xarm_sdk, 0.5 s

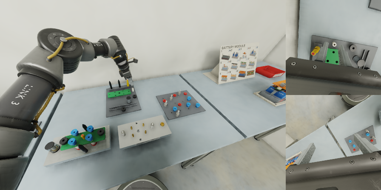R 341 -457 1212, 0 0 -100, 0 100 0, 110. L 702 94 946, 8 -28 -96, -97 -26 0, 30. Base. Head 1 43. Camera 133 2 1352, 73 1 -68, 2 -100 0
right.set_servo_cartesian([340.6, -456.9, 1211.6, 180.0, 0.0, -180.0])
right.set_gripper_position(850)
left.set_servo_cartesian([701.9, 94.3, 945.8, -180.0, -16.9, -75.0])
left.set_gripper_position(229)
base.move(0.0, 0.0, 0.0)
head.move(1.2, 43.0)

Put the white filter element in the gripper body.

right.set_servo_cartesian([340.3, -457.2, 1211.5, 180.0, 0.0, -180.0])
left.set_servo_cartesian([695.7, 90.9, 928.1, -180.0, -17.4, -75.1])
head.move(1.0, 43.0)
